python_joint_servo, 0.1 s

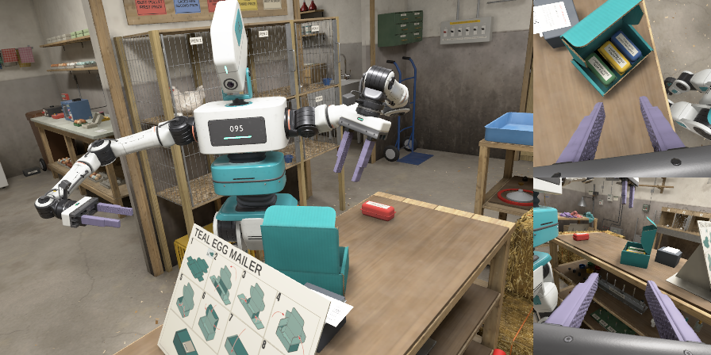R joints 63 75 -81 68 -12 94 -109, 420 -337 182, 0 98 -18, 100 0 0, 72. L joints 134 75 -111 95 -60 98 -15, 416 365 298, 8 -34 -94, -66 -73 21, 54. Torso joints 402. Base. Camera 1435 332 671, -92 -18 -34, -15 98 -10
right.servo_j([1.097, 1.306, -1.412, 1.189, -0.210, 1.634, -1.911])
right.gripper.move(0.072)
left.servo_j([2.335, 1.303, -1.934, 1.665, -1.041, 1.710, -0.264])
left.gripper.move(0.054)
torso.move(0.402)
base.move(0.000, 0.000, 0.000)

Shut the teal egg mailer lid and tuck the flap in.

left.servo_j([2.308, 1.241, -1.940, 1.581, -0.982, 1.707, 0.051])
